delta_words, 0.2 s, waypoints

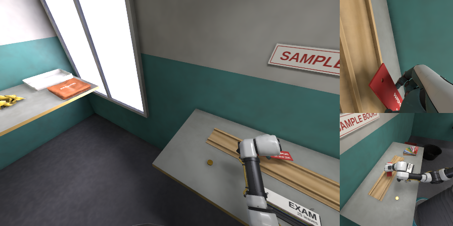R 481 583 391, 56 82 -10, 19 -2 98, 29, tips 15 15 124, 15 75 125, 6 45 63, -10 42 56, -22 42 51. Base. Camera 662, 0 64 77, 100 0 0

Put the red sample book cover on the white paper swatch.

R right 2 down 1 away 1 tipaway 0 close 15t501518497i502483497m500500500r500500500l501498501 B496511485
